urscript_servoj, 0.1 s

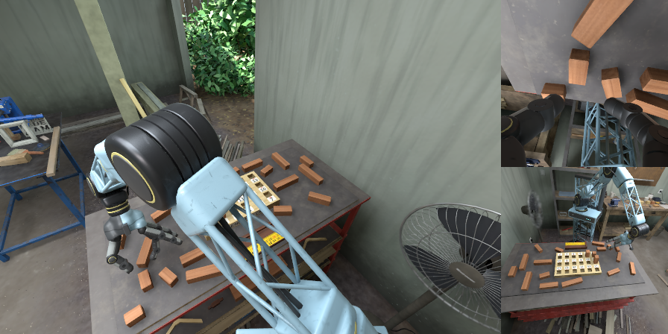R joints -56 44 -3 87 14 76 101, 382 552 122, -42 -22 -88, 57 -82 -7, 50, tips 0 -38 175, 30 124 157, 0 35 178, -30 124 157. Torso joints 492. Base. Camera 24 203 822, 76 -1 -65, -2 -100 0
servoj([-0.9818, 0.7639, -0.0494, 1.5160, 0.2530, 1.3260, 1.7668])
rq_move(172)
set_thumb([0.000, -0.038, 0.175])
set_index([0.030, 0.124, 0.157])
set_middle([0.000, 0.035, 0.178])
set_ring([-0.030, 0.124, 0.157])
set_torso([0.492])
set_base([0.000, 0.000, 0.0000])

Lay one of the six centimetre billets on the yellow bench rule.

servoj([-1.0201, 0.8223, -0.0656, 1.4855, 0.2538, 1.3274, 1.8586])
rq_move(171)
set_thumb([0.000, -0.038, 0.176])
set_middle([0.000, 0.036, 0.178])
set_base([0.000, 0.000, -0.0002])
